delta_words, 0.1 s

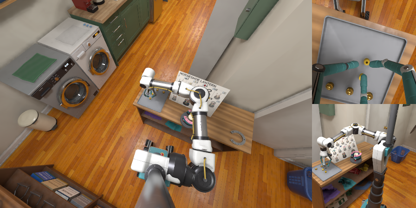R -51 928 511, 1 100 -1, -79 1 61, 27, tips 0 -20 199, 17 10 199, -18 10 199. Base. Camera 1013, 0 91 42, 100 0 0

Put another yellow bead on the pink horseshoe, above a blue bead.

R left 7 down 31 away 5 tipaway 1 open 1t500500500i500500500m500500500 B500500500
